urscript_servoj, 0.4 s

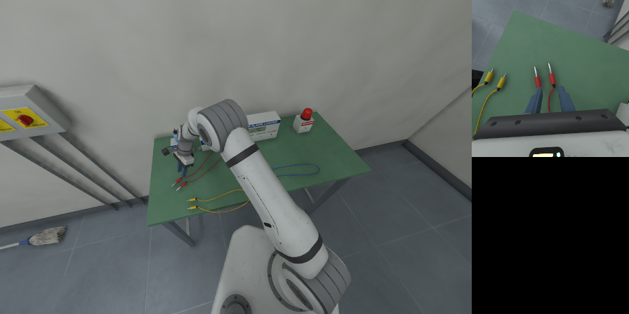R joints -55 52 83 31 52 -113, 337 556 60, -36 19 -91, 53 85 -3, 32. Torso joints 531. Base. Head 16 52. Camera -4 171 735, 60 17 -78, 28 -96 0
servoj([-0.9616, 0.9021, 1.4551, 0.5404, 0.9134, -1.9802])
rq_move(182)
set_torso([0.531])
set_base([0.000, 0.000, 0.0000])
set_head([0.2797, 0.9023])

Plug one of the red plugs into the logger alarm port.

servoj([-1.0157, 0.9395, 1.4185, 0.5457, 0.9024, -2.0394])
set_base([0.000, 0.000, -0.0001])
set_head([0.2770, 0.9016])
